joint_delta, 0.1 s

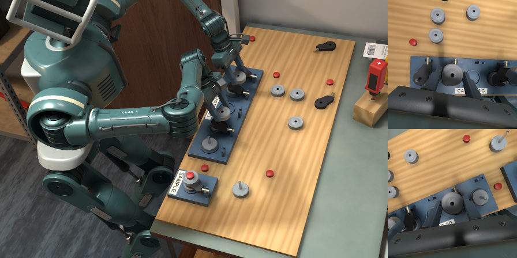R joints 90 -1 -104 93 -110 88 -57, 427 55 119, 34 -16 -93, -43 -90 -1, 49. L joints 76 59 -88 114 67 -65 33, 474 217 119, 33 -16 -93, -43 -90 0, 49. Torso joints 367. Base. Camera 598 -1096 1390, -15 64 -75, 99 9 -12

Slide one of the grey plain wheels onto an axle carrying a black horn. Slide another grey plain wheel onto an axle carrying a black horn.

R498491499507498505516490 L494517499518494504503490 B500500500
